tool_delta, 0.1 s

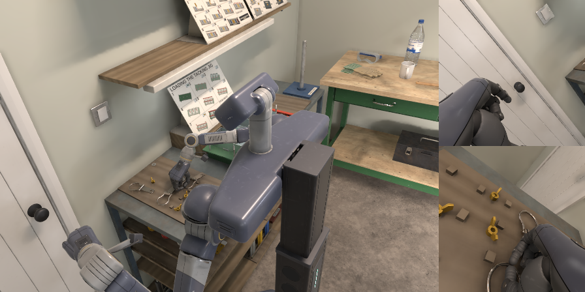R -248 1034 1158, 1 100 0, -69 1 -72, 0, tips 18 35 106, 19 52 106, 6 44 72, -10 40 64, -21 39 58. L -412 727 592, -31 88 37, 57 48 -67, 51, tips 15 -2 124, 14 -92 125, 6 -44 74, -10 -40 66, -21 -39 59. Base. Camera 1038, -4 57 82, 100 7 0

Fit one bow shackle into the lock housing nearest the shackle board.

R500500500t502515492i503487492m500500497r500500497l501501498 L500500500t500500500i500500500m500500500r500500499l500499500 B500500500
